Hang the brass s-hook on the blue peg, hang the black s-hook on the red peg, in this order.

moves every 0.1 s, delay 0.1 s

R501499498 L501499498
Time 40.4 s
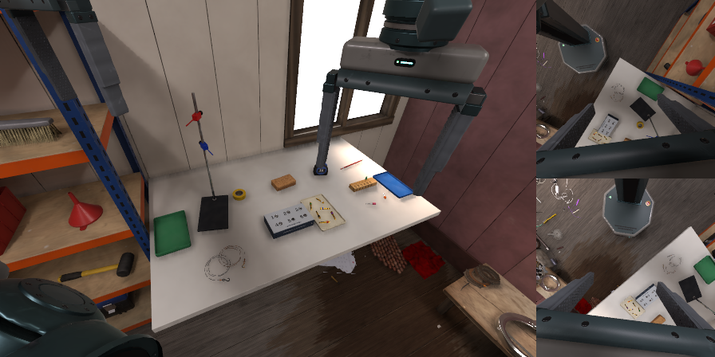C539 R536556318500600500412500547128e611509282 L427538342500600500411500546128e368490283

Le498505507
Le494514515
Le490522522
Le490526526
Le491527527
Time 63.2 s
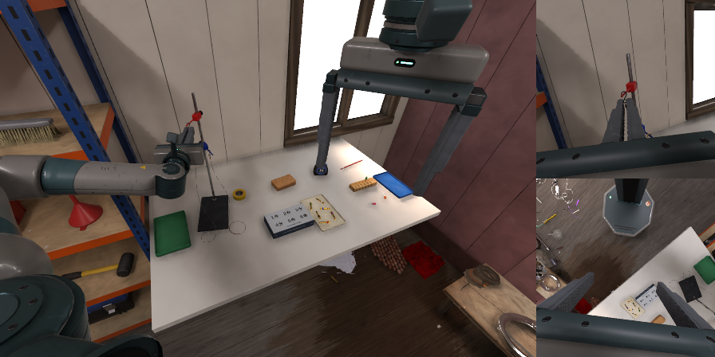C539 R536556318500600500412500547128e611508281 L434591425491500600600500509006e366564326

L503499508e506500507
L501500503e502500503
L501500500e503501503
Le502501502
hold
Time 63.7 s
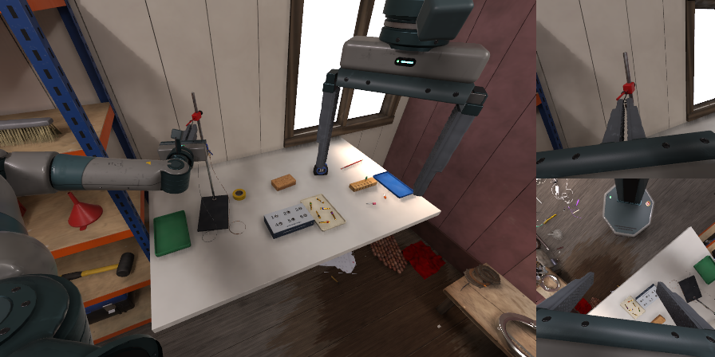C540 R535555318500600500412500547128e609508282 L433590430491500600600500509006e366564329

hold
L501499499500500500518
hold
hold
L500498498
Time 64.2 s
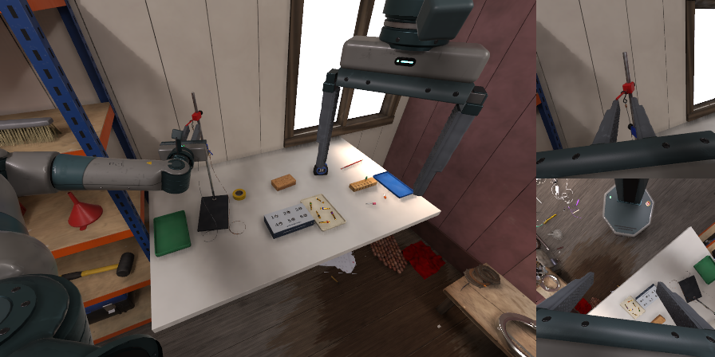C540 R535555318500600500412500547128e609508282 L434590430491500600600500509024e366564329

L499498493500500500516
L497498485
L495499472
L492499457
L489499445
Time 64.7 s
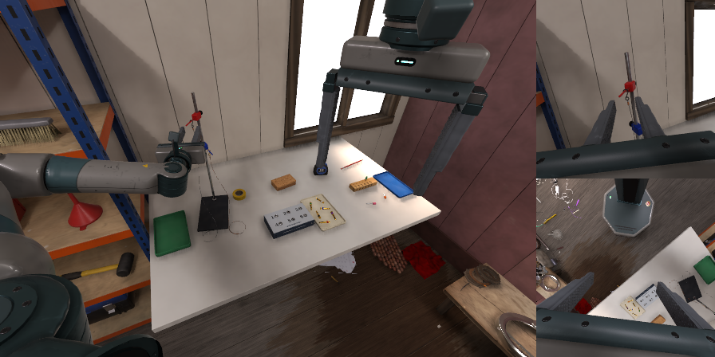C540 R535555318500600500412500547128e609508282 L432590423491500600600500509040e363563325

L487499439
L488499442
L490499450
L493499464
L496499479
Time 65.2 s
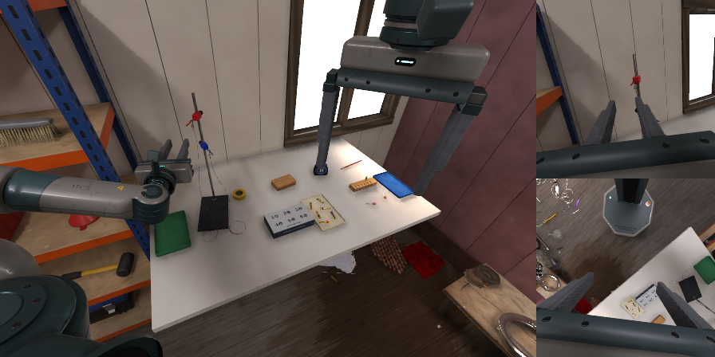C539 R536555318500600500412500547128e611508282 L429591402491501600600500509040e358561316

hold
hold
hold
hold
hold
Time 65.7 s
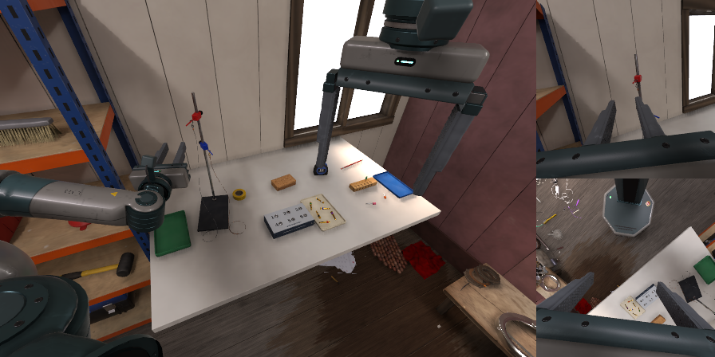C539 R536555318500600500412500547128e610508281 L428591400491500600600500509040e357561315

hold
hold
hold
hold
hold
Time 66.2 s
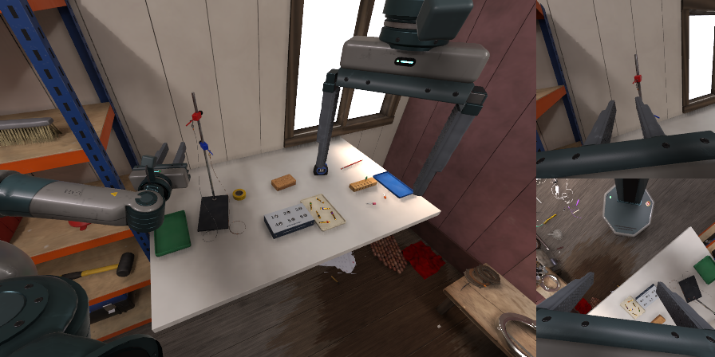C539 R536555318500600500412500547128e611508281 L428591400491500600600500509040e358561315

done
